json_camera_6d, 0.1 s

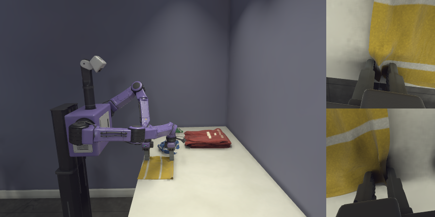R 60 340 1473, 4 98 21, 8 -21 98, 21. L -110 342 1487, 3 98 20, -8 21 -98, 21. Base. Camera 1456, -3 -98 -21
{"right": {"position": [0.060, 0.340, 1.473], "rotation": [-0.996, 0.019, 0.085, 0.079, -0.207, 0.975], "gripper": 0.021}, "left": {"position": [-0.110, 0.342, 1.487], "rotation": [0.997, -0.015, -0.081, -0.077, 0.206, -0.976], "gripper": 0.021}, "base": [0.000, 0.000, 0.000]}

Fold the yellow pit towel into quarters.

{"right": {"position": [0.060, 0.342, 1.467], "rotation": [-0.996, 0.018, 0.083, 0.077, -0.208, 0.975], "gripper": 0.014}, "left": {"position": [-0.110, 0.345, 1.481], "rotation": [0.996, -0.017, -0.082, -0.077, 0.214, -0.974], "gripper": 0.013}, "base": [0.000, 0.000, -0.001]}
